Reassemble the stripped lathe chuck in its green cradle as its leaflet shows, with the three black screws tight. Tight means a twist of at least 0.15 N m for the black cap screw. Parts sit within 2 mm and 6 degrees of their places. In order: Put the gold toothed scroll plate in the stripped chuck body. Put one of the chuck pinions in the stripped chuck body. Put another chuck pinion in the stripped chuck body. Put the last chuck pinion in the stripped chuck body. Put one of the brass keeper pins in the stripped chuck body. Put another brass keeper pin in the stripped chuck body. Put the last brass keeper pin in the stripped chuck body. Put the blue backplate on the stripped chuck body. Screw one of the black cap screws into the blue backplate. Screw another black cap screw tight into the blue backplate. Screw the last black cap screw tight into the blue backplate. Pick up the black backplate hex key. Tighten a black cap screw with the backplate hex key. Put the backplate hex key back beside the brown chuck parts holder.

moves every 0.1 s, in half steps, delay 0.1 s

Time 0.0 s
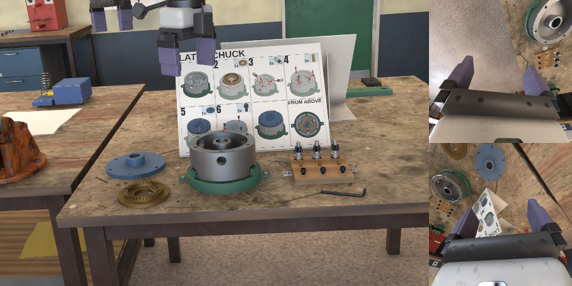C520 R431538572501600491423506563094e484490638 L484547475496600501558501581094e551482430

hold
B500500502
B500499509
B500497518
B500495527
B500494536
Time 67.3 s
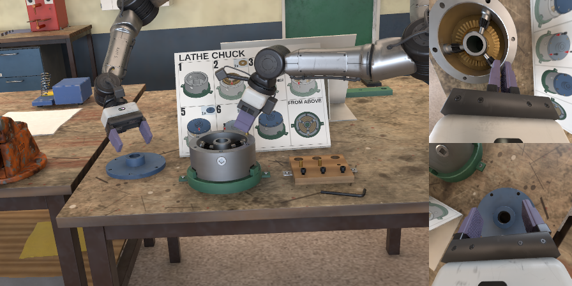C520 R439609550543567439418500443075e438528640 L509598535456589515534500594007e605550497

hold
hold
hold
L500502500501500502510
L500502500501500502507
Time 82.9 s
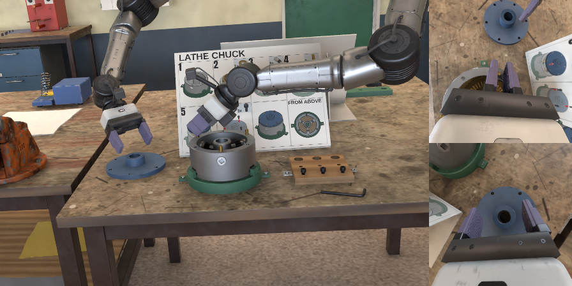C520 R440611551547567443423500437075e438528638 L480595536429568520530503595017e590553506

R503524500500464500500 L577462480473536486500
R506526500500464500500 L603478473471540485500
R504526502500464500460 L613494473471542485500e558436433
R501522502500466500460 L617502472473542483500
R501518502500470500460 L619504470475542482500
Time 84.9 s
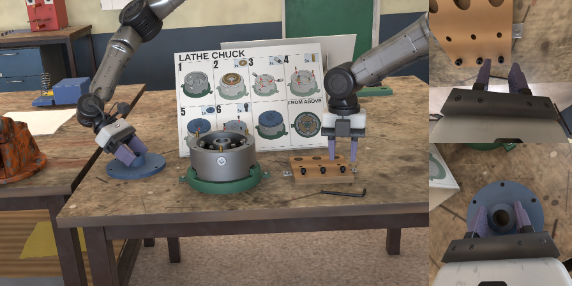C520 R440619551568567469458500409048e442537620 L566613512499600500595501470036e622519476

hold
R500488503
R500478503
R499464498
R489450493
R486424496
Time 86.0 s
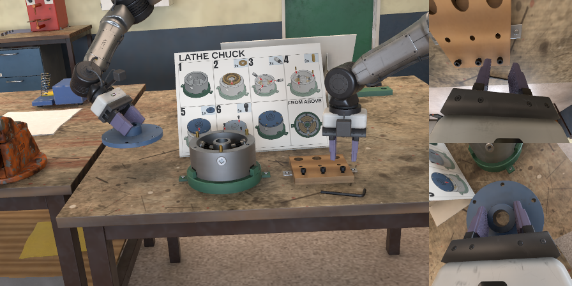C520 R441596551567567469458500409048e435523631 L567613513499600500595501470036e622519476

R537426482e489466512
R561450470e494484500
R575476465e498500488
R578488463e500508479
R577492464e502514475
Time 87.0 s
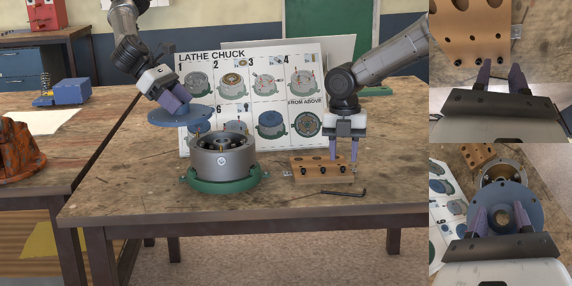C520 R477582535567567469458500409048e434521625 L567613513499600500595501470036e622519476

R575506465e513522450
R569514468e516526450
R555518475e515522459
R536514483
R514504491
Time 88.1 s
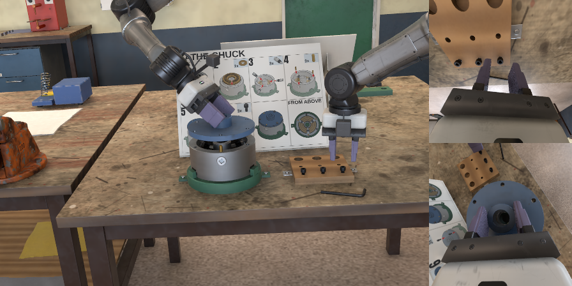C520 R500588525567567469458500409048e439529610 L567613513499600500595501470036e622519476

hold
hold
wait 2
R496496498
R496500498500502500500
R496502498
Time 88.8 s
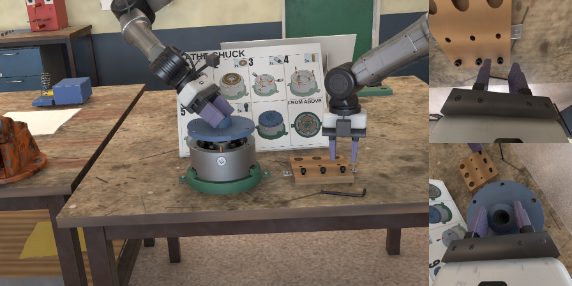C520 R499588525567567469458500409048e439530610 L566613513499600500595501470036e622519476

R496502498
R494502500
R494500500
R496500498
R496502498
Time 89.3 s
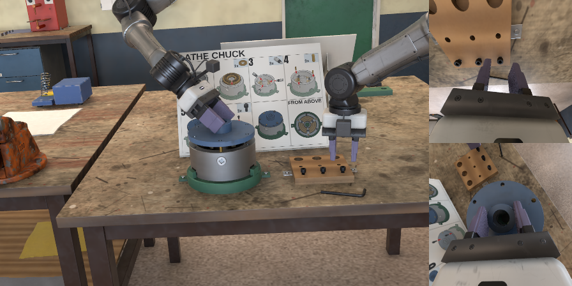C520 R499592525567567469457500410048e440531610 L566613513499600500595501470036e622519476

R496502498
R494502500
R496502498
R497500500
R497496500
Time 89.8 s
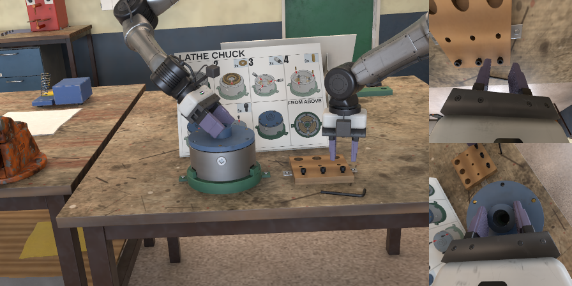C520 R499595524567567469457500410048e441533610 L566613513499600500595501470036e622519476

hold
hold
R497492500
hold
hold
hold
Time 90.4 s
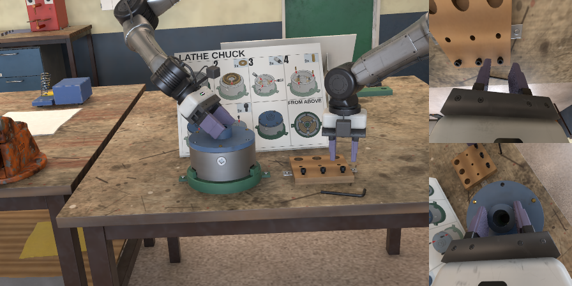C520 R499595525567567468457500410048e441533610 L566613513499600500595501470036e622519476

R499500498500500500510
hold
hold
hold
hold
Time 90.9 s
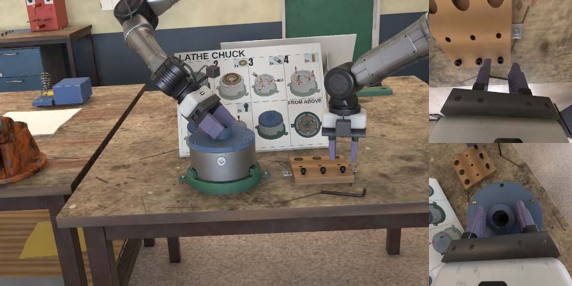C520 R499594524567567468457500410058e441533610 L566613512499600500595501470036e622519476

hold
R498496504500500500522 L500504500
R493480504 L499518498
R481462508 L500528500500500500464
R457452520 L498530501
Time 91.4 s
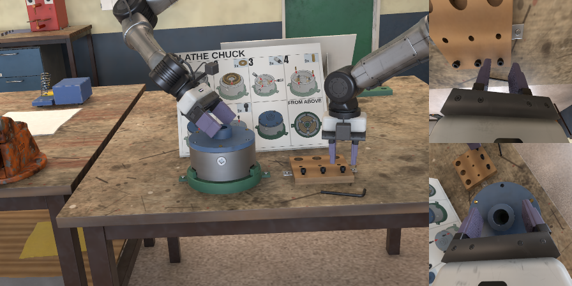C520 R498591525567567468457500410080e440532610 L566616512499600500595501470036e622520477

R434452530 L498526501
R413460537
R405470543
R401476544
R400476543
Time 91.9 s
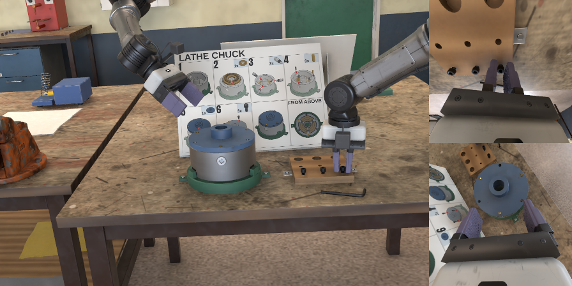C520 R477581534567567468457500410080e435522624 L566620512499600500595501470012e621524478

R401476544
R404476544
R410478539e493468529 L500500500
R423480533
R446486522
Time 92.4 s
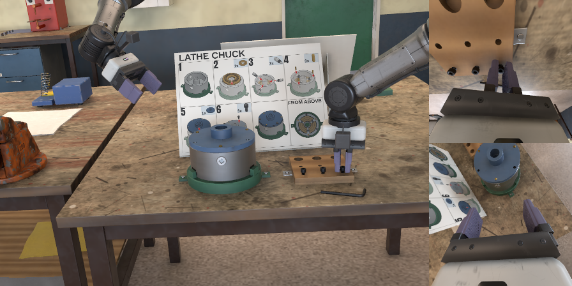C520 R451574546567567468457500410080e432514635 L566620512499600500595501470012e621523478

R468492514
R485498507
R496500501
hold
hold
hold
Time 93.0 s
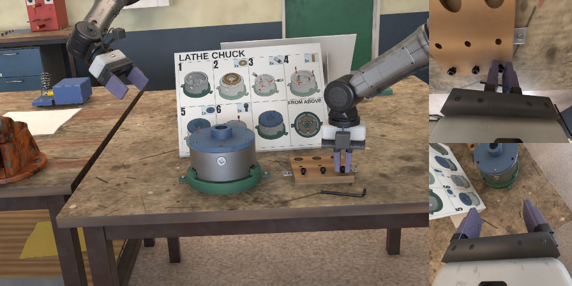C520 R444573549567567468457500410080e432512637 L566620512499600500595501470012e621524478

hold
R501500502
hold
R501500502
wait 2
L500484500
L500470500
L500462497
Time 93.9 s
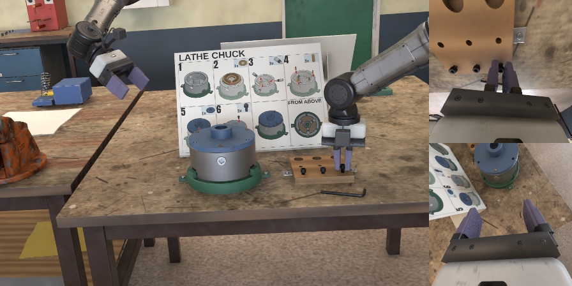C520 R445573549567567468457500410080e432512638 L566617513499600500595501470012e621523478

L500460500
L496456501500490500500
L490450501500476500500
L480434501500460500500
L473420502502444499500e499470490
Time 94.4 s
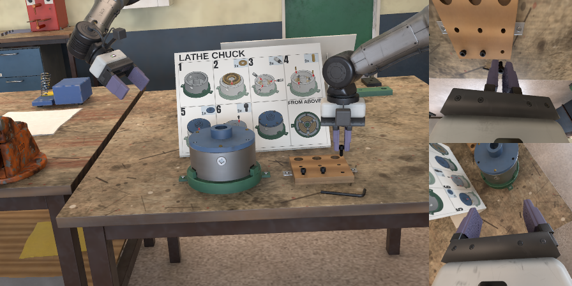C520 R445573549567567468457500410080e432512638 L565605512499600500598501483012e624517475

L464418501502436499500
L452422502500434500500
R500500500 L433440504500436500500
L414458504500436500500
L397478505500438500500
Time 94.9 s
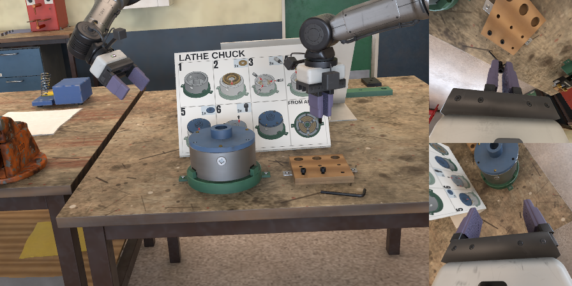C520 R445573549567567468457500410080e432512638 L551585513500600500591500542012e619512474

L386494507500440500500
L381502508498442501500
L380502507498442501500e401518534
L382502505498442501500
L382502505498442501500
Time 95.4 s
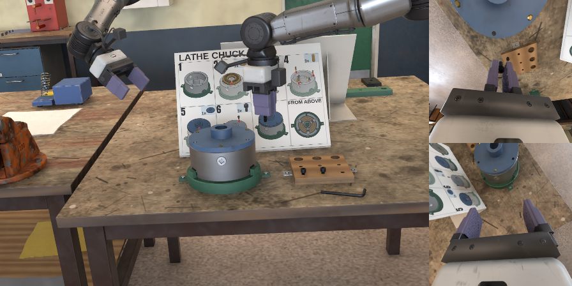C520 R445573549567567468457500410080e432512638 L519583515501600500553500585012e594517481

L380506507498442501500
L385510506498446501500
L395524505498454501500
L409536504498462501500
L434540503500474503500
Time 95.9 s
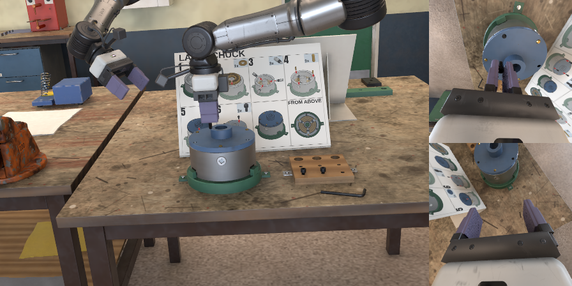C520 R445573549567567468457500410080e432512638 L488587517502600500506500600012e568522497

L462532501500488503500
L483520499498496501500
hold
L500502497498500501500
hold
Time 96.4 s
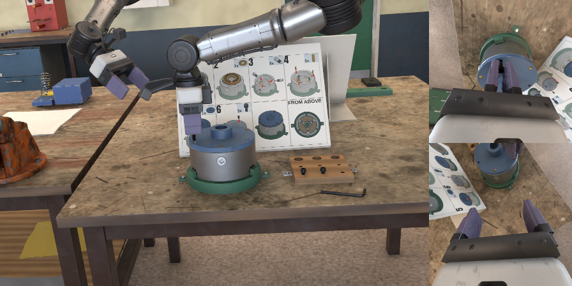C520 R445573549567567468457500410080e432512638 L481593518501600500496500600012e559525507

hold
L500504500
L502508499
L503512500
L501512502
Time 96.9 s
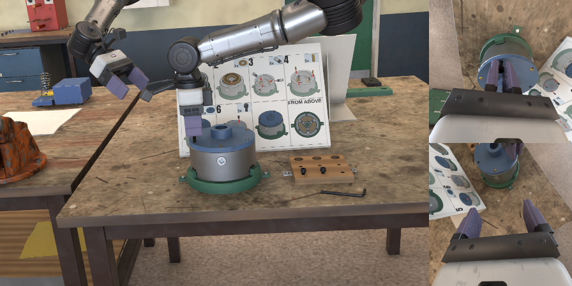C520 R445573549567567468457500410080e432512638 L481594517500600500496500600012e559525507

L500512500
L500512500
L500512500
L500510500500508500500
L502506499499546498500
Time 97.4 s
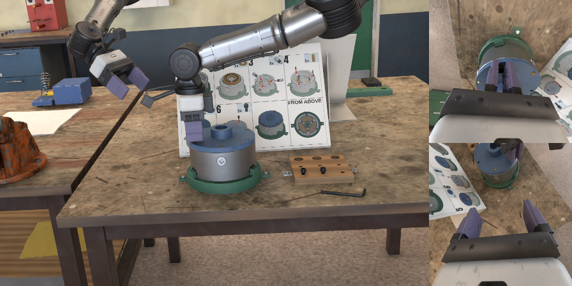C520 R445573549567567468457500410080e432512638 L481597518500600500497500600012e559527509

L500504500499586498500
L500504500500604500500
L500504500500608500500
L500504500500608500500
L500504500500608500500
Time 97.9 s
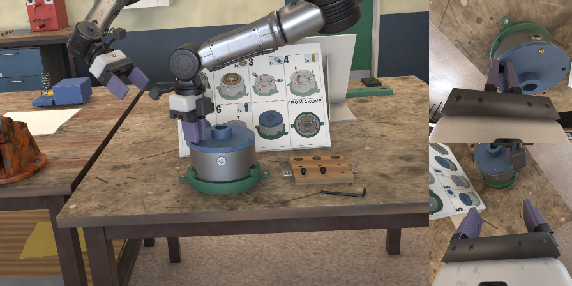C520 R445573549567567468457500410080e432512638 L481597517500600499572500569012e558525508

L500504500500608500500
L500504500500608500500
L501502502500608500500
L501502502500608500500
L501502502500610500500
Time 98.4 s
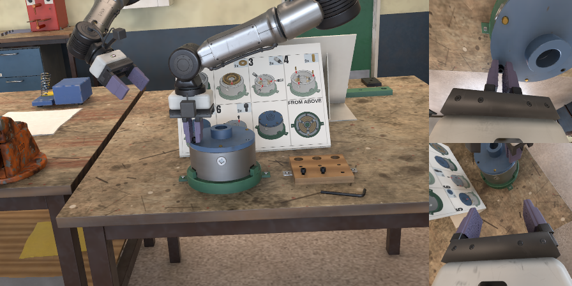C520 R445573549567567468457500410080e432512638 L481597517500600500596500474012e557522508

L503502500500608500500
L503502500500608500500
L503502500500600500500
L503502500500562500500
hold
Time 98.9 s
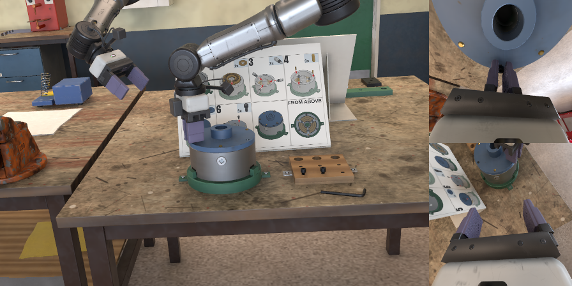C520 R444573549567567468457500410080e432512638 L481597518499600500533501406012e556520507

hold
hold
L503502500500500500510
L503502500500500500504
hold
hold
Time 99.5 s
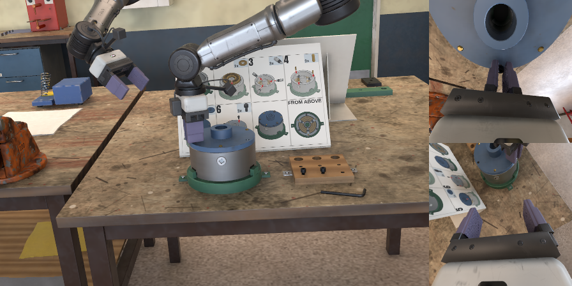C520 R445573549567567468457500410080e432512638 L481597518499600500529501404012e556520507

hold
hold
L498500501
L495502507
L484504506
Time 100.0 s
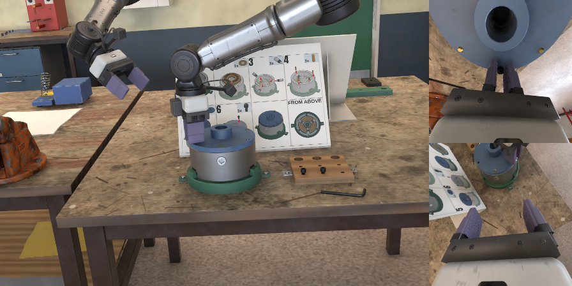C520 R445573549567567468457500410080e432512638 L481598518499600500530501404016e556520507

L467502499
L467500491
L484500484
L510500487
L533500496
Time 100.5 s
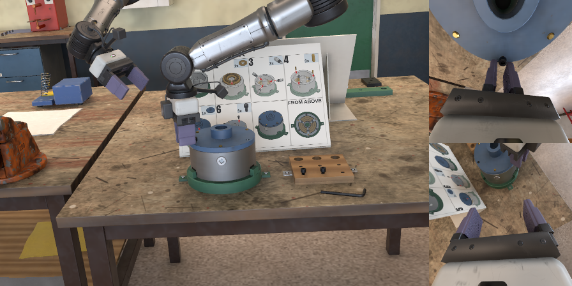C520 R444573549567567468457500410080e432512638 L476598516499600500530501404016e552521513

L547500503
L552500506
L540500511
L517500514
L492500512
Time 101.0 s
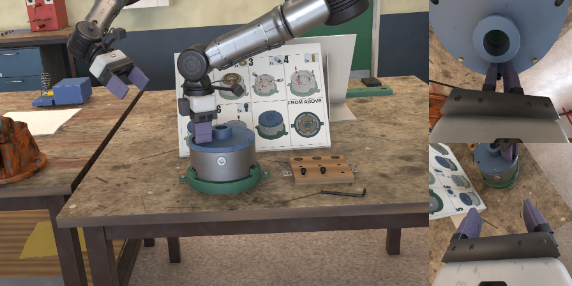C520 R445573549567567468457500410080e432512638 L486598519499600500530501404016e560520503

L469500503
L455500493
L450498493
L461498488
L483498483
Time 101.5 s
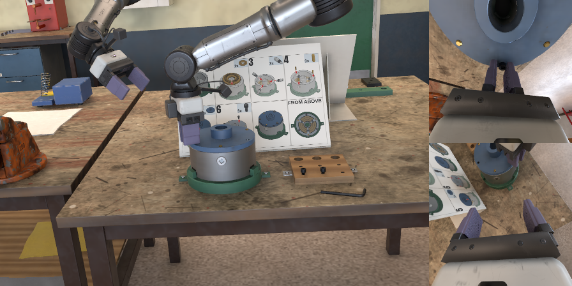C520 R445573549567567468457500410080e432512638 L477598517500600500530500405016e554521511

L510500487
L533500496500500500500
L548502504
L553502507
L540500511
